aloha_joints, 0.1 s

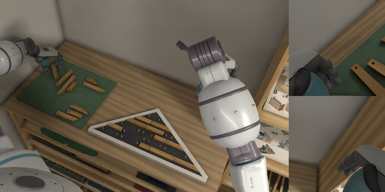R joints 108 16 -60 88 60 -107 60, 716 60 568, 0 0 -100, 100 0 0, 119, tips 21 -14 152, 30 130 154, 6 130 155. L joints 83 89 -102 58 130 -35 -40, 483 952 55, -1 0 -100, -98 -20 1, 56, tips 21 -20 153, 34 -97 154, 10 -96 154. Torso joints 555. Base. Camera 54 -342 1391, 41 48 -78, 78 -62 3
[1.452, 1.559, -1.772, 1.011, 2.273, -0.602, -0.695, 0.47, 0.021, -0.020, 0.153, 0.034, -0.097, 0.154, 0.010, -0.096, 0.154, 1.892, 0.282, -1.053, 1.533, 1.053, -1.873, 1.045, 1.00, 0.021, -0.014, 0.152, 0.030, 0.130, 0.154, 0.006, 0.130, 0.155, 0.555, 0.000, 0.000, 0.000]

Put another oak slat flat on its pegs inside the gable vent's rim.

[1.436, 1.551, -1.779, 1.003, 2.304, -0.589, -0.716, 0.50, 0.021, -0.017, 0.153, 0.034, -0.099, 0.154, 0.010, -0.098, 0.154, 1.892, 0.282, -1.053, 1.534, 1.053, -1.874, 1.045, 1.00, 0.021, -0.014, 0.152, 0.030, 0.130, 0.154, 0.006, 0.130, 0.155, 0.555, 0.000, 0.000, 0.000]
